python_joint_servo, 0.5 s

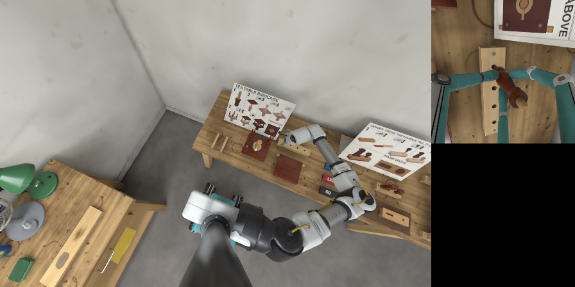R joints 65 51 -80 88 -121 64 -108, 626 -266 898, 36 -4 -93, 80 -50 33, 20, tips 0 -14 199, 15 9 199, -15 9 199. Torso joints 484. Base. Camera 30 11 1984, 33 14 -93, 38 -93 -1
arm.servo_j([1.131, 0.894, -1.403, 1.532, -2.119, 1.121, -1.879])
arm.gripper.move(0.020)
arm.move_thumb(0.000, -0.014, 0.199)
arm.move_index(0.015, 0.009, 0.199)
arm.move_middle(-0.015, 0.009, 0.199)
torso.move(0.484)
base.move(0.000, 0.000, 0.000)

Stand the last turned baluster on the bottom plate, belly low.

arm.servo_j([1.197, 0.993, -1.384, 1.908, -2.104, 1.295, -1.768])
arm.gripper.move(0.005)
arm.move_thumb(0.000, 0.001, 0.193)
arm.move_index(-0.007, -0.003, 0.191)
arm.move_middle(0.006, -0.002, 0.191)
